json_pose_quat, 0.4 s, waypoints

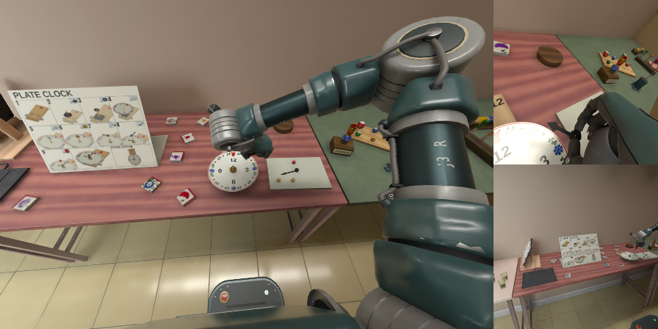R 501 -64 118, 14 4 -99, 48 -87 4, 4, tips 18 34 106, 18 60 107, 6 45 63, -10 42 56, -22 42 51. Base. Head -5 52. Camera 129 -8 542, 62 -5 -79, -8 -100 0
{"arm": {"position": [0.501, -0.064, 0.118], "rotation": [0.001, -0.966, -0.250, -0.072], "gripper": 0.004, "thumb": [0.018, 0.034, 0.106], "index": [0.018, 0.060, 0.107], "middle": [0.006, 0.045, 0.063], "ring": [-0.010, 0.042, 0.056], "little": [-0.022, 0.042, 0.051]}, "base": [0.000, 0.000, 0.000], "head": [-0.082, 0.902]}

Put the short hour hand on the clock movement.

{"arm": {"position": [0.502, -0.016, 0.109], "rotation": [0.002, -0.882, -0.470, -0.014], "gripper": 0.000, "thumb": [0.018, 0.037, 0.105], "index": [0.019, 0.056, 0.105], "middle": [0.006, 0.044, 0.063], "little": [-0.021, 0.041, 0.051]}}
